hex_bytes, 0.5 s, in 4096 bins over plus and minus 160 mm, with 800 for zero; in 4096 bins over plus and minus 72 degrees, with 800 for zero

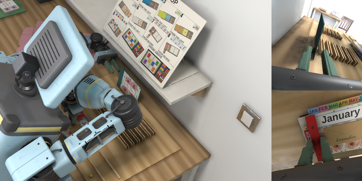R -145 1310 1062, 0 100 1, 56 0 -83, 19. L 31 1308 1388, 54 17 -83, -81 -16 -56, 24. Base. Camera 1380, 7 72 69, 99 -10 0

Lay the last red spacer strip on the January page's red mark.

8037268608008007F2FF7800800800800800800C76800800800
